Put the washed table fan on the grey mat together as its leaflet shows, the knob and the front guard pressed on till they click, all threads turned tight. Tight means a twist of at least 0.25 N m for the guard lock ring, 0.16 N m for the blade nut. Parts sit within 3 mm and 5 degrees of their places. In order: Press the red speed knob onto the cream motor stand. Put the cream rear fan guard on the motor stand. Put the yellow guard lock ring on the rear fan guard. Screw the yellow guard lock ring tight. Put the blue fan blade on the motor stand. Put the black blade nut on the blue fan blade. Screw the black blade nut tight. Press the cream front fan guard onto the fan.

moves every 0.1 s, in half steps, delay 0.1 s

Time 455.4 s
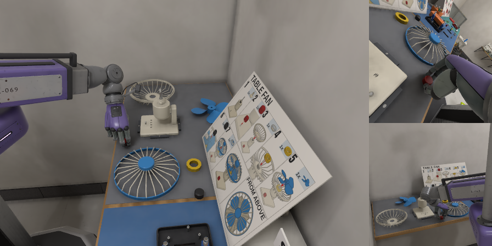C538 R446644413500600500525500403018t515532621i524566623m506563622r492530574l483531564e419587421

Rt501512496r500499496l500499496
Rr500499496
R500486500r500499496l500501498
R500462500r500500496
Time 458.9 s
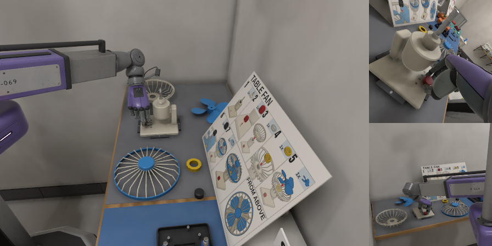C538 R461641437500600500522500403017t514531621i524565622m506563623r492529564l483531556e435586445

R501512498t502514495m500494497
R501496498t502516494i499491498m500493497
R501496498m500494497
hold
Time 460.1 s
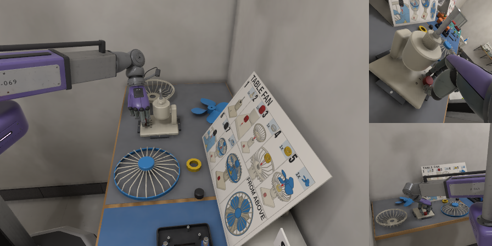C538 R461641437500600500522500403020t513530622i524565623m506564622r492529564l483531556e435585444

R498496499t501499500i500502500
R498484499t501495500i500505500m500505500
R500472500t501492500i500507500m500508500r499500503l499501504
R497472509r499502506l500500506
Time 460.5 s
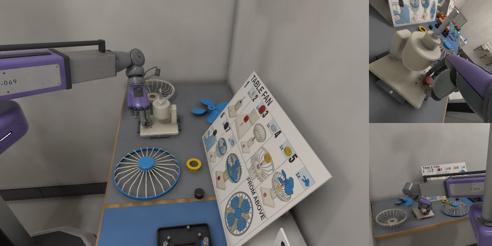C538 R461640437500600500522500403024t514528621i524568623m506566623r492529565l483531557e435584444

R495482519r499501509l500500510
R493494525r500501505l500500506
R495502524r500501503l500501504
R497504514t501500500r500501503l500501502
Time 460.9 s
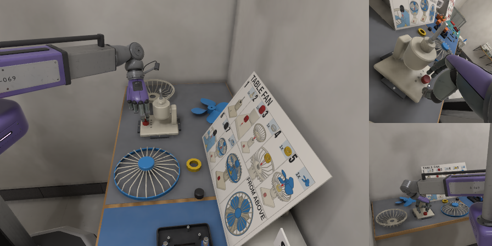C538 R460636442500600500522500403037t514522621i524573623m506573623r492531574l482532566e434582449

Rl500501502
R498498499l500501502
Rr500500502l500500504
Rl500500503
Rl500500501
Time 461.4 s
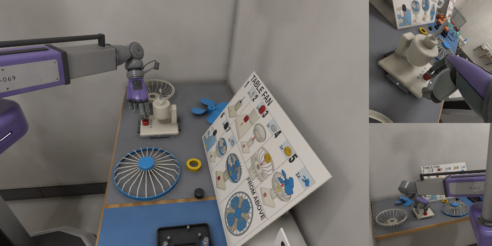C538 R459636443500600500522500403037t515522621i524574623m506573623r492532578l482532570e434582450

R501502498l500500501
R501506498
R499508497
R498510499
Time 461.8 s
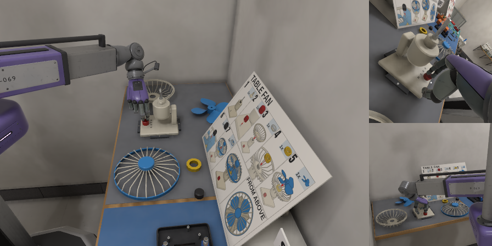C538 R460637443500600500522500403037t515522621i524573623m506573622r492532578l482532571e434583450

R498514499m501501501
R500518500
R500522500m501501501
R501500498500500500500m501502502
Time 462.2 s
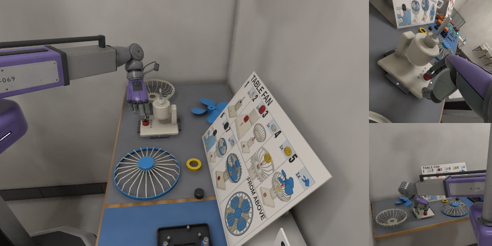C538 R459638443500600499522499403036t515522621i524573623m506572622r492532578l482532571e434583450

R500498500502500501500
Rm500502502
Rm500501501
hold
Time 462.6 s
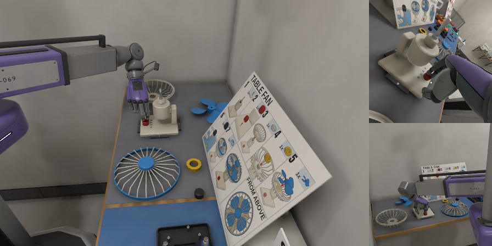C538 R460637443500600499522498403037t515522621i524574623m507573623r492532578l482532571e434583451

hold
R499494497504500500500m499501500
R499486497
R499478497
R500478500m500500499
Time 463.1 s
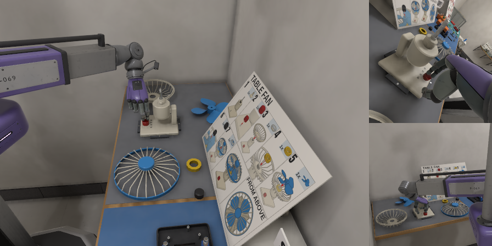C538 R459635443500600500522500403038t515522621i524574623m506574623r492532578l482532571e434580450

R501486498m500499499
hold
R499498497
hold
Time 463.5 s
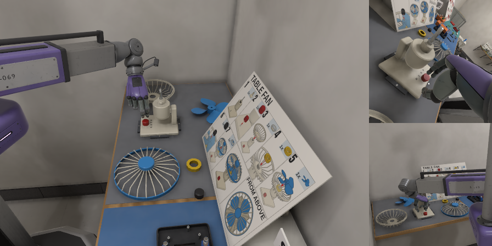C538 R460633443500600500522500403037t515522621i524574623m506574623r492532578l482532571e434579449

hold
Rt500497501i500505500m500502500r500500501
Rt500487503i499514500m500510502r499503514l500501505
Rt500477502i498523498m499521502r497518533l497513524
Rt500474499i498523496m498526500r495552540l492537533
Rt500481498i498516496m498521498r496565525l490559522
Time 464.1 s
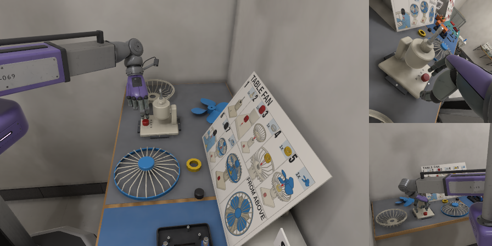C538 R460633443500600500522500403072t515504624i523592622m505589625r489542604l480539588e434579449

Rr499550507l493554504
Rr501526497
Rm500501500l500513495
R499494497t500501500i500499501m500497501r500501499l501500500
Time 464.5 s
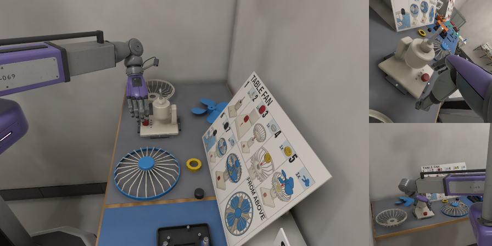C538 R460633443500600500522500403093t515490622i521604619m504605623r487603620l471599600e434579449

R499472497502496501500t500505500i500495502m500493501r500495500l501495503
R501446498506494502500t500508500i500492503m500491500r500492500l501492504
R503418499509492503500t500510500i500491503m500490500r500490500l500492504
R504402500511488504500t500511499i500490502m500490499r500490500l500491503
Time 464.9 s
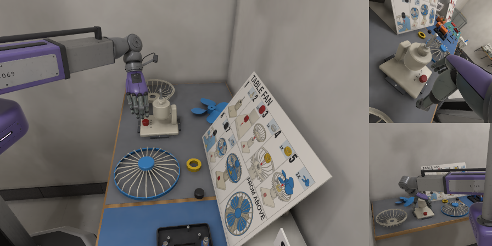C538 R460625443499600503525503403086t515497622i521597621m504597623r488597620l472593603e433569447

R508396503516486504500t500511500i500490502m500489500r500490500l500491503
R512396509518484504500t500511500i500490501m500489500r500490500l500491503
R522406516519480507500t500509500i500490500m500489500r500490500l500493502
R535420528522478510500t500507500i500490500m500489500r500489500l501492502
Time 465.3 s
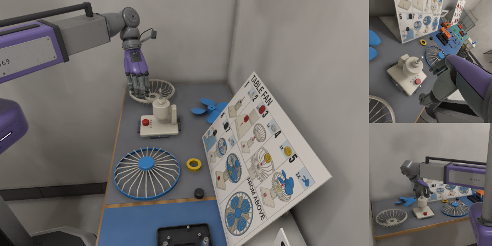C538 R461606445496599513534513407062t515509622i521586623m504585623r488586620l472583606e434554444

R549460541524476511500t500506500i500490500m500495500r500490500l501495501
R557500553523476513500t500506500i500495500m500495500r500495500l500496501
R561532559523476513500t500507500i500496500m500496500r500497499
R564552558523476513500t500499500i500497500m500498500
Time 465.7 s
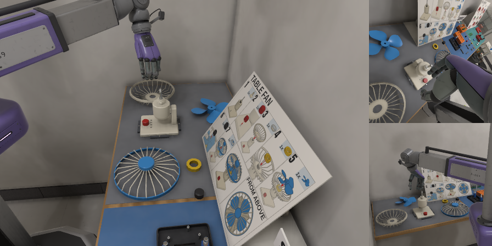C538 R472597455482594528548533419041t515518622i521574623m504574623r488574620l472575608e448545444

R558560551522476515500t501506498i500493499m500496499r500499500
R549562546522476516500t500501500i500499500m500499500
R539562538522476516500t500502500i500499500
R533562531522476516500t500508499i500497500m500498500
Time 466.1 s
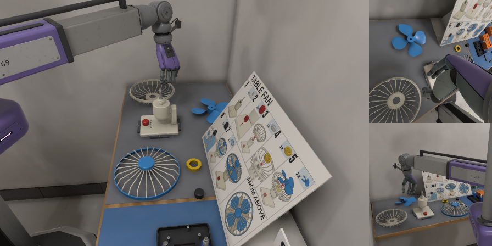C538 R483610467465586537557551435034t515522622i521570623m504571623r488572620l472575608e464555447

R526564527519478518500t500501500i500502500m500501500
R523564524517480517500
R513558516513486511500
R507546505507494505500
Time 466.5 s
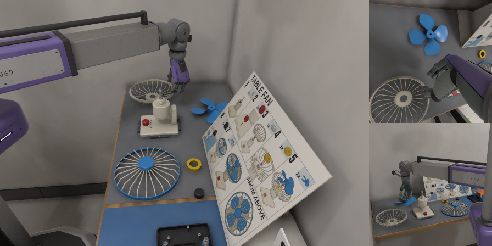C538 R487622473450577541558564451032t515524621i521571623m504572623r488572620l472575608e474564447

R500524500502498501500
hold
hold
hold
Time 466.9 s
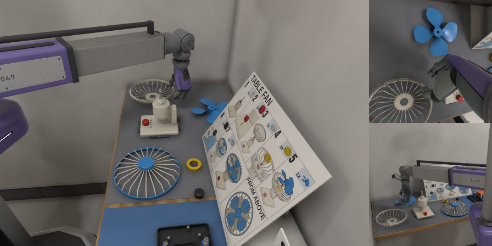C538 R488628474447574541558567454034t515523622i521572623m504572623r488572620l472575608e476570447

hold
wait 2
R495508509500494500500
R492518521500488500500
R490524528500486500500
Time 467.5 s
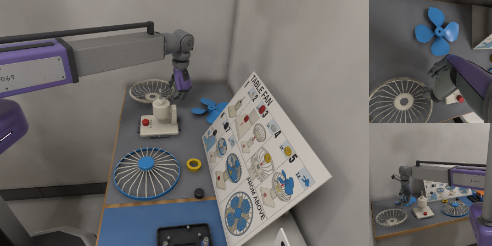C538 R488630475446574539560567456034t515523622i521572623m504572623r488572620l472575608e476571448

R487524523500488500500
R486526516
R486526510
R487524506
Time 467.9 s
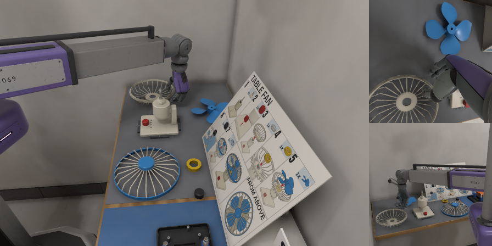C538 R485635480443574535562567460034t515523622i521572623m504572623r488572620l472575608e475576453

R490520505
R495512502
hold
R499498497
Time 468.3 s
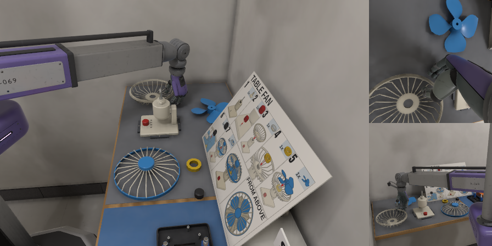C538 R484639481443574536562567460034t515523622i521572623m504572623r488572620l472575608e474580454

hold
R499498497500498500500
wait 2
Rt500501500i500499500m500498500r500498500l500499500
Rt500504500i500496500m500495500r500494500l500496500
R500496500i500496500m500495500l500496500
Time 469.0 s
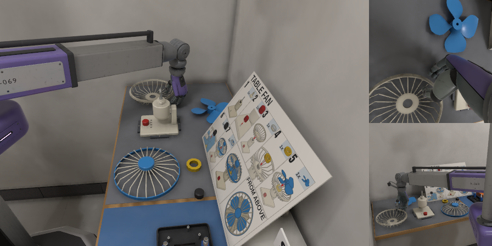C538 R484639481443574535563567460033t515524622i521572623m504571623r488571620l472574608e474580454

Rt500504500i500495500m500495500r500494500l500494500
Rt500503500i500495500m500495500r500494500l500494500
R499498497t500503500i500495500m500495500r500494500l500494500
Rt500504500i500495499m500495500r500494500l501495500
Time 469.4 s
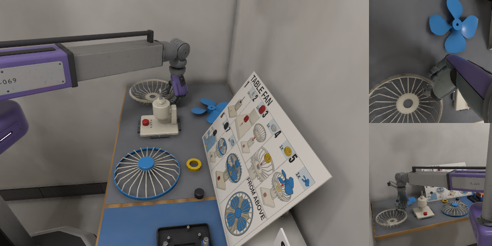C538 R484639481443574535563567460022t515528622i521565623m504564623r488563620l472566608e474580454

Ri500495499m500495500r500494500l501495500
Rt499504500m500495500r500494500l500495500
Rt499504500i500499500m500495500r500494500l500495500
Rt500504500m500495500r500495500l500494499
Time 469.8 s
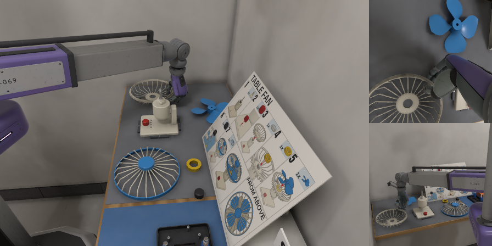C538 R484639481443574535563567460011t515533622i521560622m504558623r487556620l472560608e474580454

Rt500505500m500495500r500498500l500495499
Rt501500500i500499500m500495500
Rm500500499r500500499
hold
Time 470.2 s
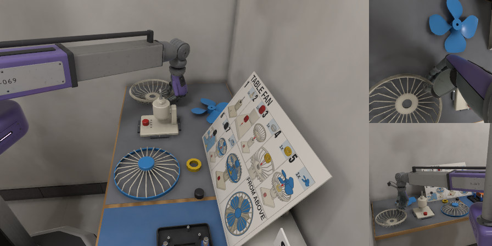C538 R484639481443574535563567460009t515533622i521560622m504554624r487553620l472554607e474580454

Rt500501499i500496499l500501500
hold
Ri500496499l500502501
Rl500506501
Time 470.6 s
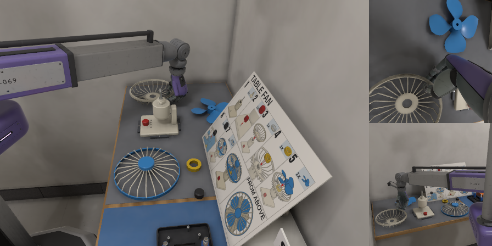C538 R484639481443574535563567460008t515533622i521556621m504555623r487554619l472555607e474580454

Ri500498499
Ri500501500m500501500l500502500
Rt500509498i500498500m500499500r500499500l500498500
Rt501516495i500494499m500496499r500498499
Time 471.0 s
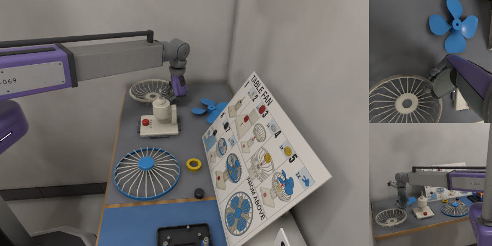C538 R484639481443574535563567460007t515533622i521556621m504555623r487554619l472560608e474580454

Rt502520492i499490497m500495498r501497499l501499500
Rt502517493r501496498l501499500
Rt502517493i499489496m501495498
Rl500499500
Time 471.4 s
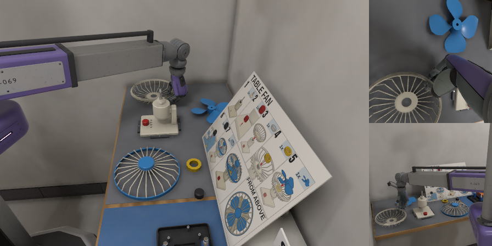C538 R484639481443574535563567460001t516538621i520555621m504553622r488553619l473558608e474580454

Rr500499499
Rr500499500
hold
hold
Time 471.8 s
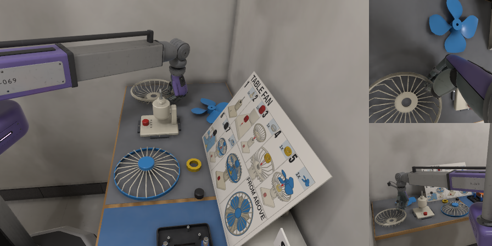C538 R484639481443574535563567460001t516537621i521554621m505553622r488553619l473557607e474580454

hold
Rr501497499l500499500
hold
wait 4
R499476497
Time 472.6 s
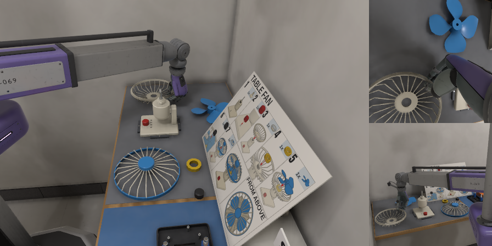C538 R484639481443574535563567460001t516537621i521554621m505552622r488552619l473556607e474580454

R498454495
R496440492
R497436490500502500500
R499434487
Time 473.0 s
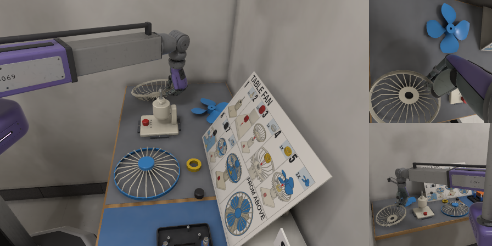C538 R483630480443574535563567460001t516537621i520554621m505552622r488552619l473556607e473573454

R500432483502504501500
R499436480501504503500
R498438478501506503500
R497438473501506503500t500518492m500498499r500499499l500499500
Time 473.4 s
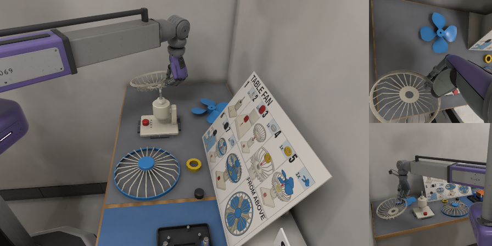C538 R483616476444574537561567458001t516537621i520554621m505552622r488552619l473556607e473561450

R497442467501508503500
R497444461501510503500
R499448457500512504500
R498452452502512505500
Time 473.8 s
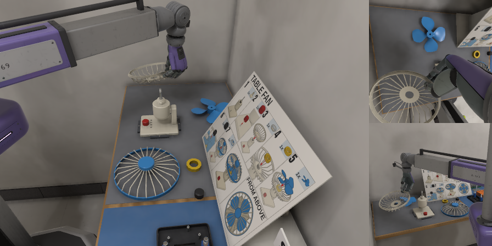C538 R483603468446573542557568454001t516537621i520554621m505552622r488553619l472555607e472549441

R498456448502514505500
R498458437502518505500
R500460425502520505500
R499464410502524505500
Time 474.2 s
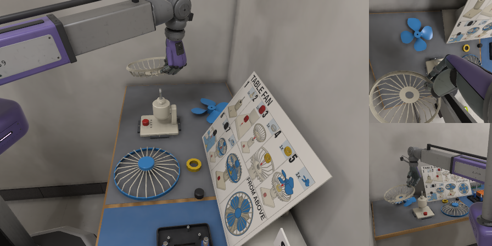C538 R483594455450570550548571448001t516537621i520554621m505552622r488553619l472555607e471542428

R498468401504530506500
R497472397504532506500
R498476395504530506500
R500478396506530507500
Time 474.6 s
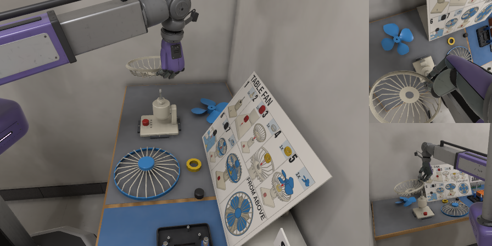C538 R483589437459567561535574442001t516537621i520554621m505552622r488553619l472555607e469538411

R498478401506530507500
R498484414504526506500r500499500l500499500
R497496428503520503500
R499512457501512503500
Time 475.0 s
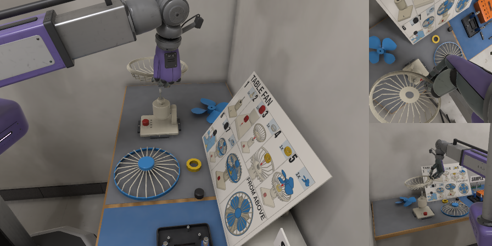C538 R484585416471563572518577439001t516537621i520554621m505553622r488553619l472554607e466536387

R498522482
R500516496
hold
hold
